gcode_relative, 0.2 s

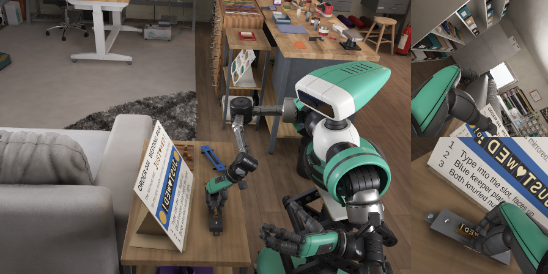R 494 47 38, -3 5 -100, 99 -10 -4, 5, tips 15 32 124, 16 60 126, 6 44 68, -10 41 61, -21 40 55. L 401 446 377, 65 -75 11, -76 -65 1, 96, tips 15 12 123, 21 -106 124, 4 -106 125, -13 -107 122, -28 -104 102. Base. Camera 678 1100 1029, -10 -84 -54, -99 9 6

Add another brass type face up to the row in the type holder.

T1 G91 G1 X0.0 Y0.0 Z0.0 A0.0 B0.0 C0.0 S7.8
T1 M100 (thumb) -0.4 -2.0 0.1
T1 M100 (index) -0.7 1.8 0.1
